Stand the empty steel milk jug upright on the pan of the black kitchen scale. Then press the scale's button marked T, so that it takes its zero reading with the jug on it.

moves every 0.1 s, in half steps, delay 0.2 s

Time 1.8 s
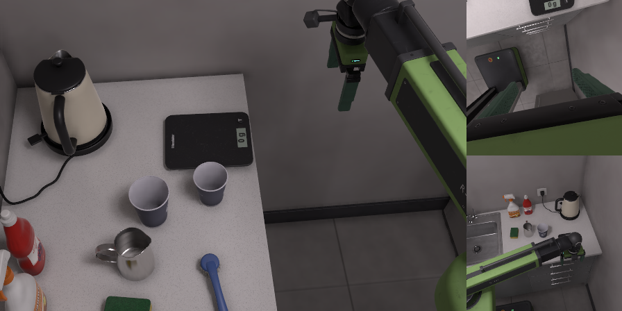C556 R558743462500600500490500600110e566676438

hold
R500504500
R500514500e500514500
R500528500e500528500
R500546500e500542500
R500562500e500554500
R500572500e500560500
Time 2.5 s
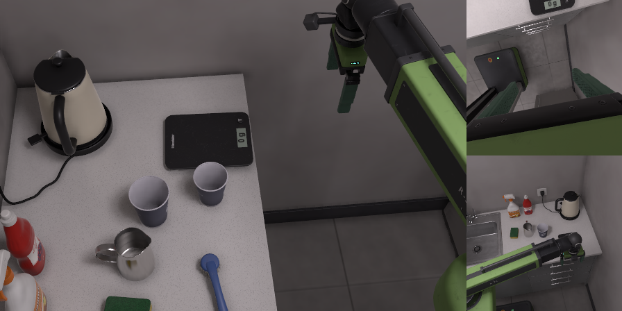C556 R559747462500600500490500600110e566679438

R500576500e500562500
R500576500e500562500
R498574499e500562500
R498576499e500562500
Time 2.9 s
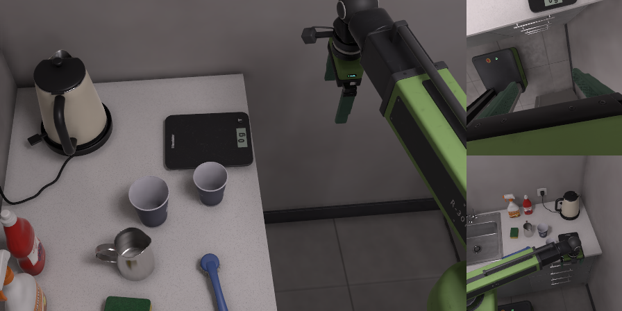C556 R559756462500600500490500600110e566689438

R497576500e500562500
R499574502e500562500
R500574500e500562500
R500576500e500562500
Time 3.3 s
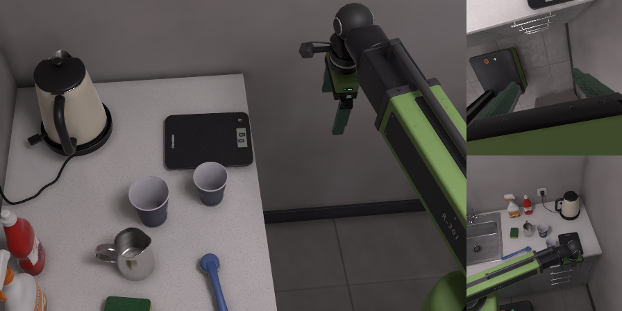C556 R558766462500600500490500600110e566699438

R500572500e500562500
R500562500e500562500
R500546500e500546500
hold
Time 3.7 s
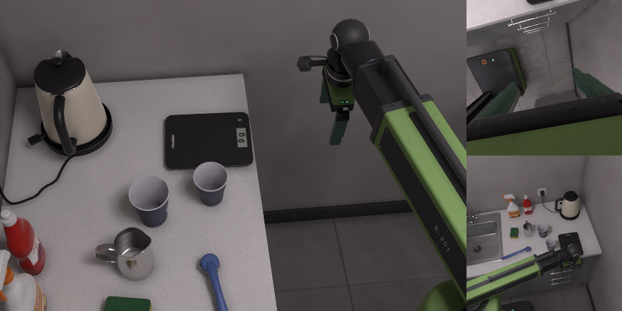C556 R558776462500600500490500600110e566709438

hold
hold
hold
R476500485500498500500
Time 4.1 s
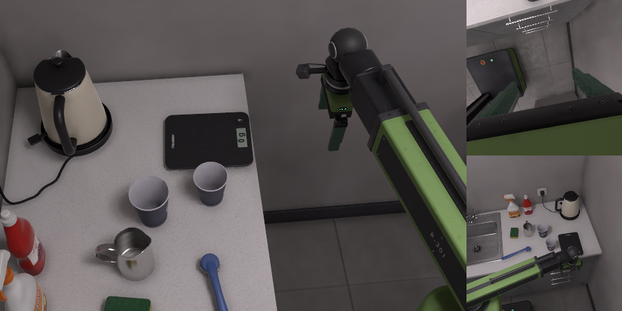C556 R559780462500600500490500600110e566713438

R451500468
R417500446500496500500
R393500431500494500500
R380500422500492500500
R372500418500492500500
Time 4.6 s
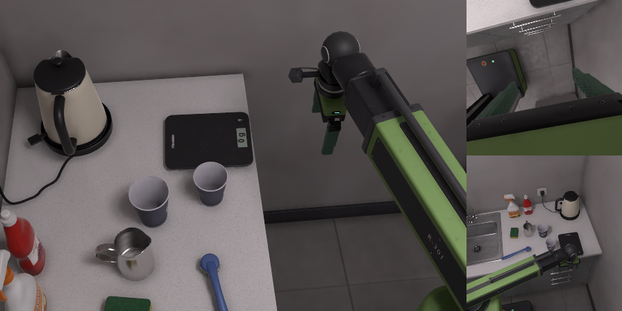C556 R551780457501600500489500599110e558713432

R371500417499492502500
R369500415499492502500
R371500414499492502500
R371500414499492502500
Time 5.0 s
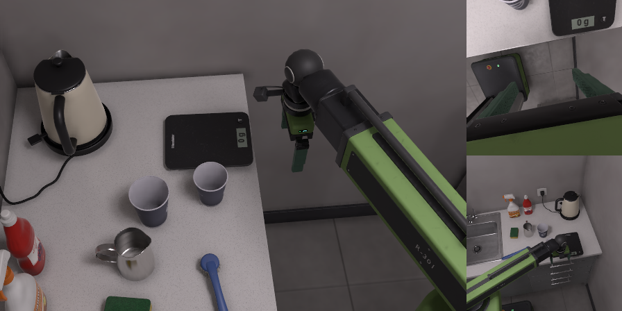C556 R531780445501600500485500599110e542713421

R371500414499492502500
R371500417499492502500
R371500417499492502500
R371500417499492502500
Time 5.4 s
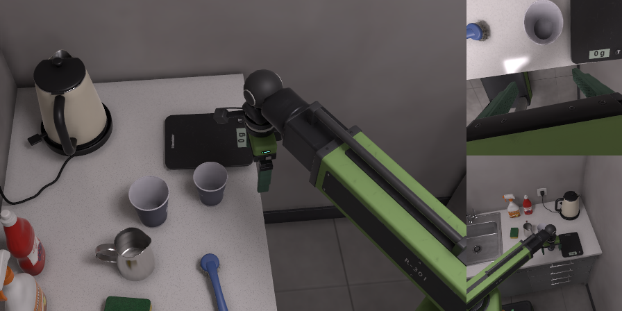C556 R511780431501600500481500598110e525713411

R369500415499492502500
R369500415499492502500
R369500415500492503500
R369500415500492503500
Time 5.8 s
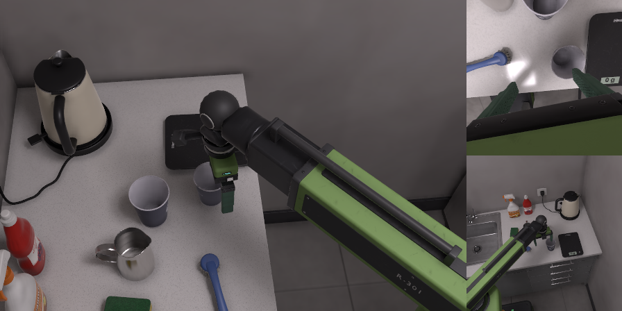C556 R491780418501600500476500597110e507713401

R372500415500492503500
R372500415499492502500
R377500419499492502500
R384500426
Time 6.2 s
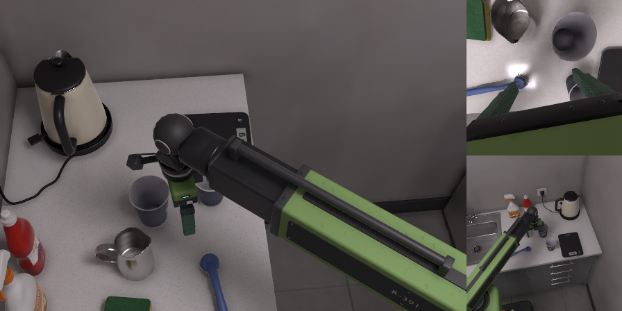C556 R471780405501600501472499596110e490713390

R404500437499494502500
R424500450
R451500468
hold
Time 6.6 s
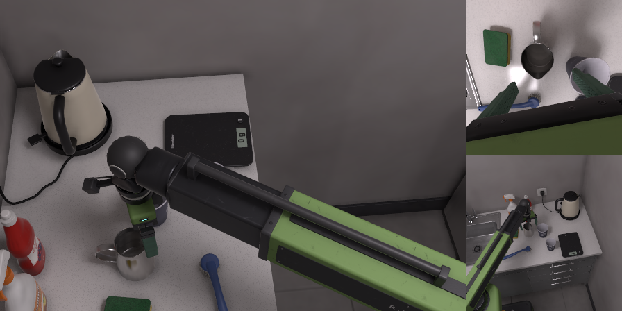C556 R454780394501600500469500595110e475713382

R490500494
hold
hold
hold
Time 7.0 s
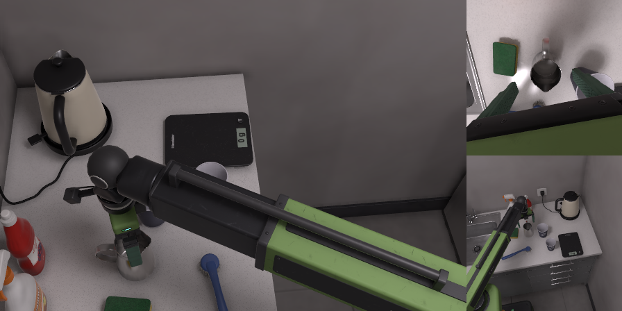C556 R449780391500600500468500595110e472713380

R500510500e502510501
R500526500e502526501
R500546500e500542500
R500564500e500556500
R500574500e500560500
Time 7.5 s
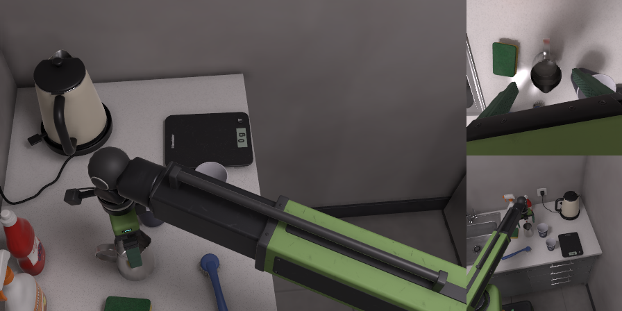C556 R449782391500600500468500595110e472715380

R500576500e500562500
R500574500e500562500
R500564500e500562500
R500546500e500546500
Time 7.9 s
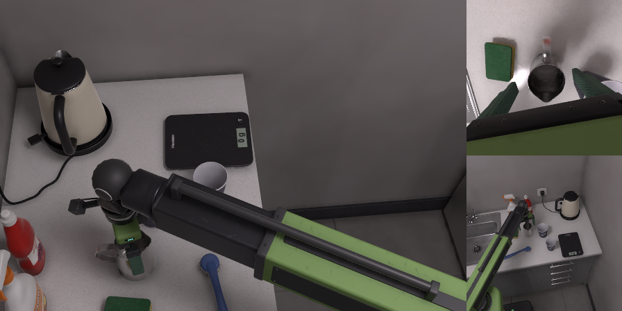C556 R449792391500600500468500595110e472725380

hold
hold
hold
hold
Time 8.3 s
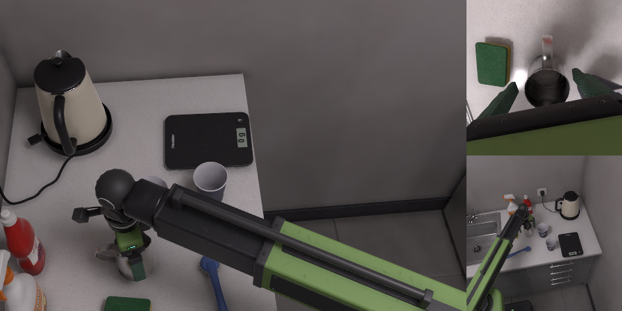C556 R449798391500600500468500595110e472731380

R500500500500500500460
R500500500500500500460
R500500500500500500460
R500500500500500500460
R500500500500500500460
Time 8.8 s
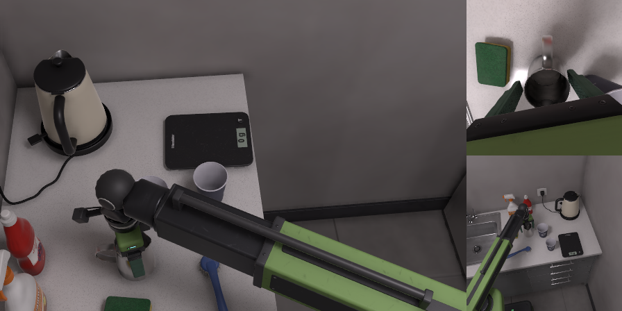C556 R449798391500600500468500595077e472731380

R500500500500500500490
R500500500500500500490
R500500500500500500490
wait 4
R500498500
R500488500e500488500
R500474500e500474500
R500456500e500458500
R500440500e500446500
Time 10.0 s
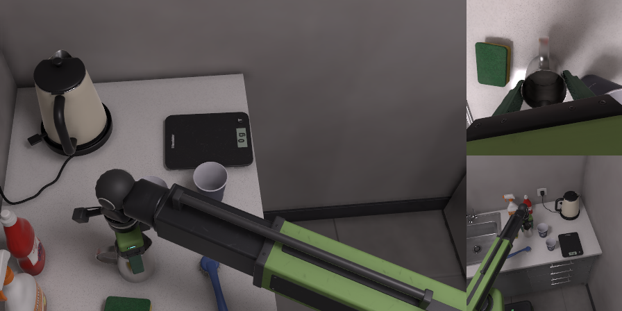C556 R449797391500600500468500595075e472730380

R500426500e500440500
R500424500e500438500
R500422500e500438500
R500422500e500438500
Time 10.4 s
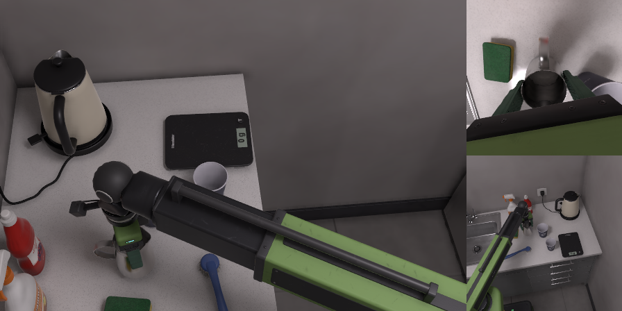C556 R449789391500600500468500595075e472721380

R500422500e500438500
R500422500e500438500
R500422500e500438500
R500424500e500438500
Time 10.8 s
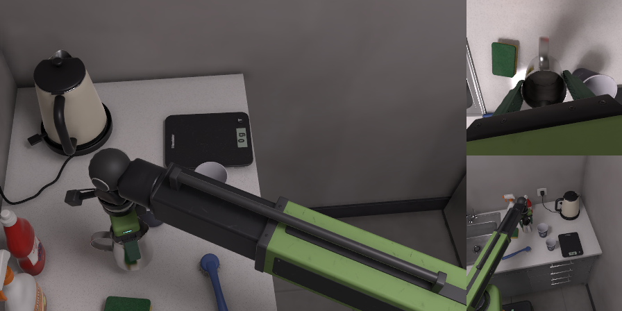C556 R449779391500600500468500595075e472711380

R500426500e500438500
R500434500e500438500
R500450500e500452500
hold
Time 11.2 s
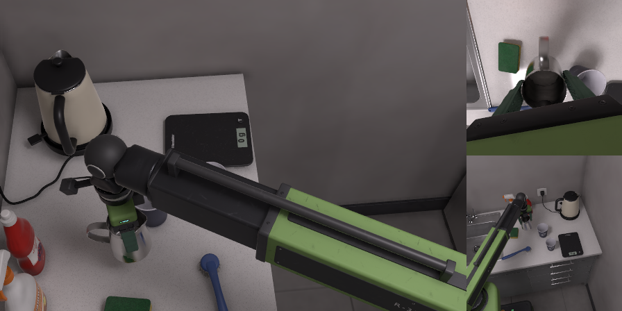C556 R449769391500600500468500595075e472701380

hold
hold
hold
R509498523
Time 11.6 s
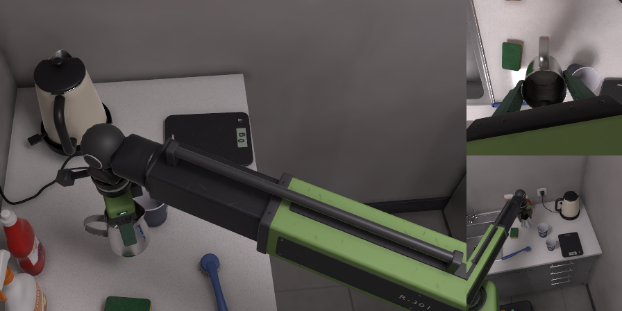C556 R449764391500600500468500595075e472697380

R521498552
R534498588
R544500610
R551500627
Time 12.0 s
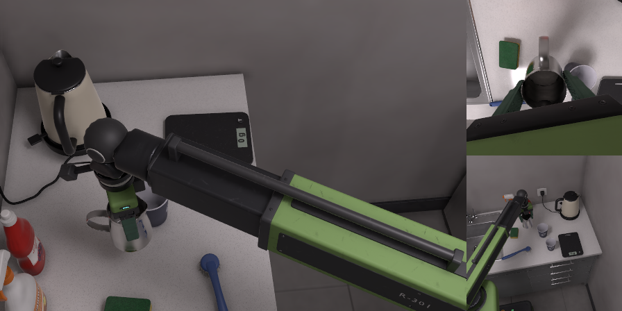C556 R451764397500600500468500595075e474697386

R555500632
R555500635
R556500636
R555500635
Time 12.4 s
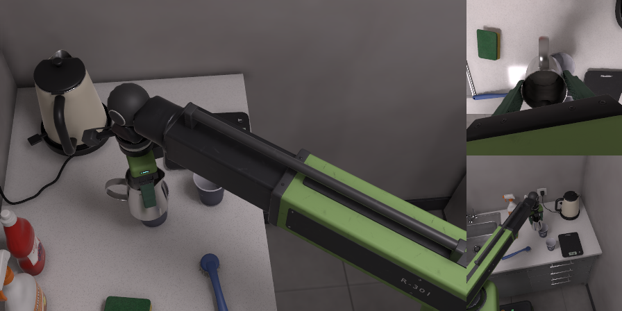C556 R459764417500600499468501595075e481697403

R555500635
R555500635
R556500636
R556500636
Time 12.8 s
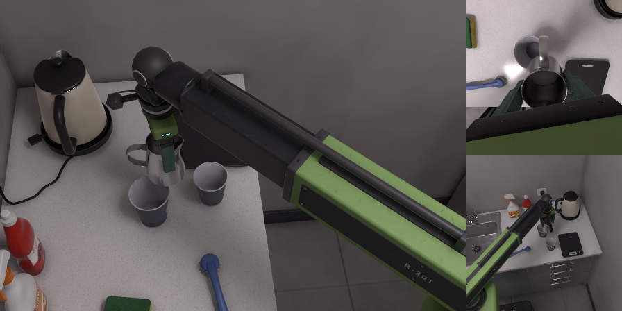C556 R468764438500600499468501595075e487697422

R555500635
R552500630
R549500620
R541500602
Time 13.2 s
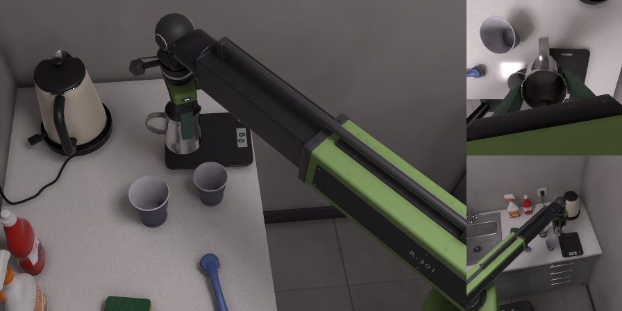C556 R476764459500600499468501595075e494697441

R534500580
R522500551
hold
hold
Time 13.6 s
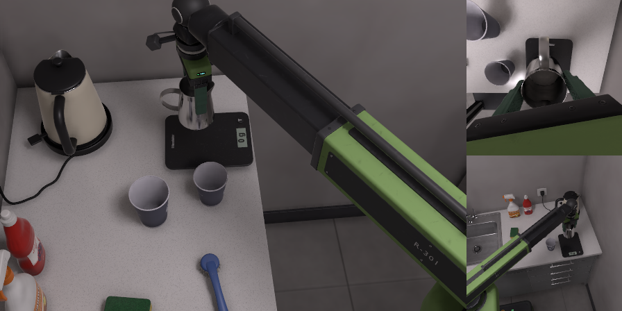C556 R482764473500600499468501595075e498697454

hold
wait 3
R500504500
R500514500e500516500
R500530500e500532500
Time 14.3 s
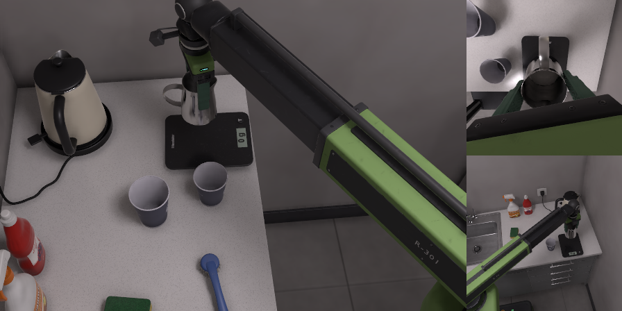C556 R483764474500600500468500595075e498697455

R500548500e500544500
R500564500e500556500
R500572500e500560500
R500572500e500562500
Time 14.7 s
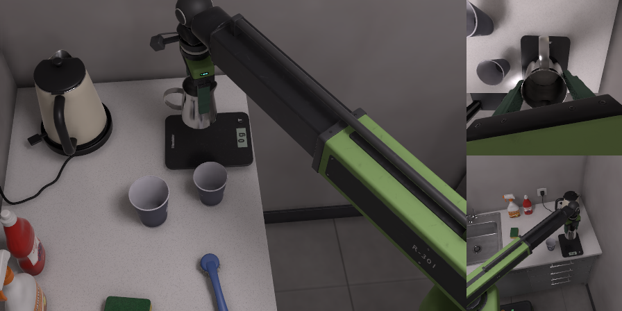C556 R483770474500600500468500595075e498703455

R500572500e500562500
R500576500e500562500
R500574500e500562500
R500574500e500562500
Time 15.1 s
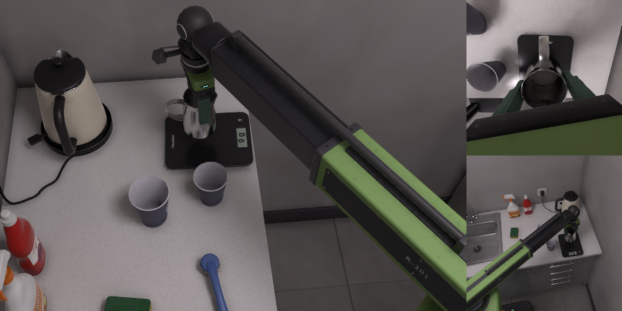C556 R483780475500600500468500595075e498713455

R500572500e500562500
R500564500e500562500
R500550500e500552500
hold
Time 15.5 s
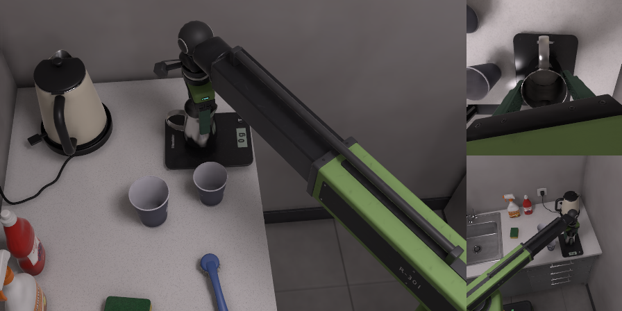C556 R483790475500600500468500595075e498723455

hold
hold
hold
R497502500500500500535
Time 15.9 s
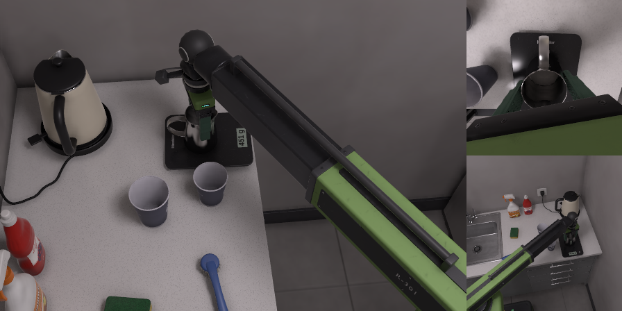C556 R483794474500600500468500595075e498727455

hold
hold
hold
R501500498
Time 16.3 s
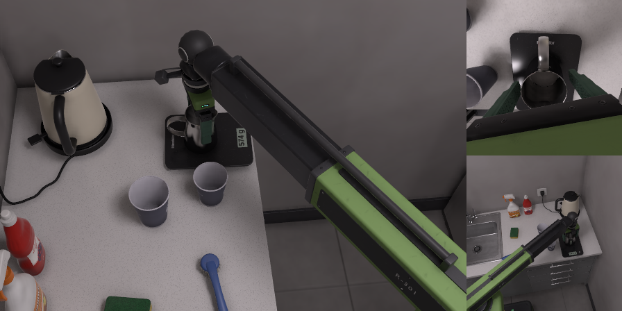C556 R482794475500600500468500595110e498727455

R516500503498500499500
R537500509494502498500
R569498512490504496500
R593498512484506497500
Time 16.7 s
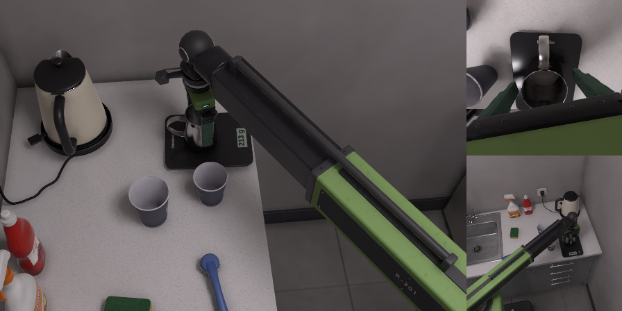C556 R484794475501600499468501595110e500727456

R611496506481508494500
R619494500480508493500
R607494495481506494500
R589494492486506495500
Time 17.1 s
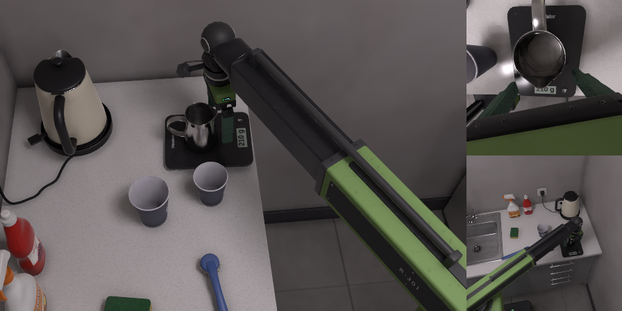C556 R500793476503599490472510595110e512727462

R559496493
hold
hold
R503500500498500499500
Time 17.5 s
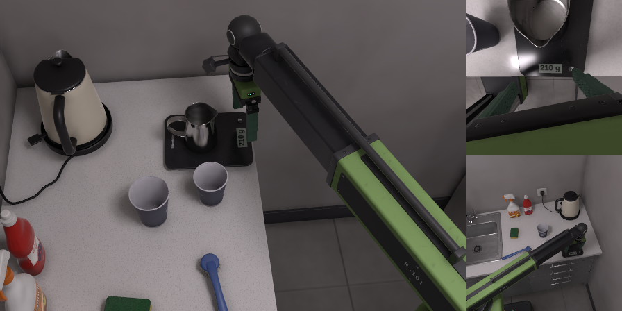C556 R511793475504599484475517595110e522727464

hold
hold
hold
R500508500e500508500
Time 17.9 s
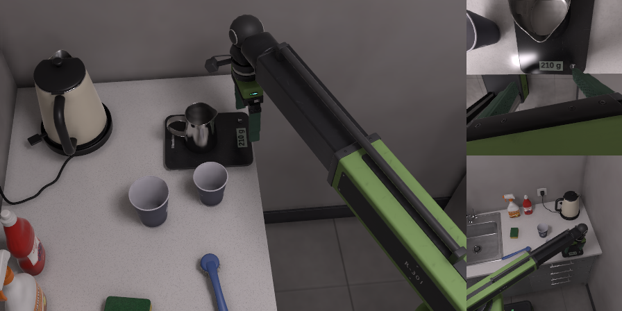C556 R512793475504598483475517595110e522727465

R500522500e500522500
R500542500e500540497
R500558500e500552497
R500566500e501560496
R500566500e500562497
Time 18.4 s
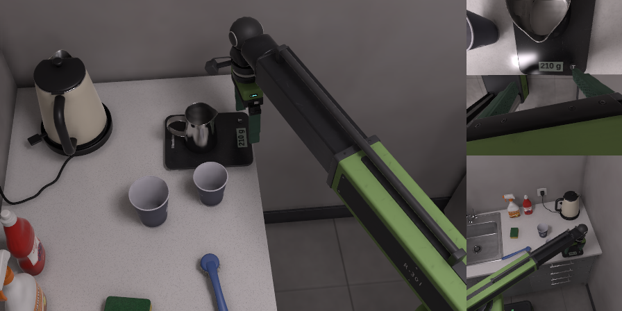C556 R512796475504598483475517595110e522731465

R500556500e500556500
Re499538502
R500518500
hold
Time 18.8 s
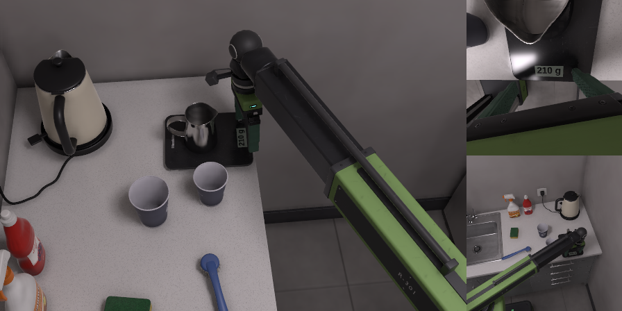C556 R512806475504599483475517595110e522740465

hold
hold
R500496500
R500484500e497484503
